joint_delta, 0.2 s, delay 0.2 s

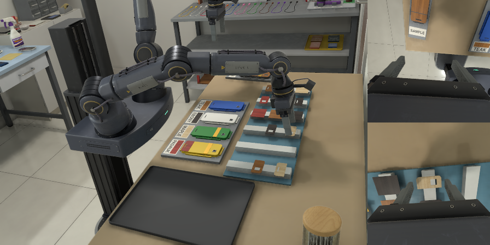R joints -15 76 0 27 -23 74 19, 710 -49 48, 17 0 -99, 1 -100 0, 73. L joints 12 -5 -5 101 -20 78 -13, 332 384 228, 0 0 -100, 1 -100 0, 110. Torso joints 483. Base. Camera 866 -1118 712, -40 77 -50, 91 38 -14

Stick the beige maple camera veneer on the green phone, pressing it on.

R504508499504500487501500 B500500500
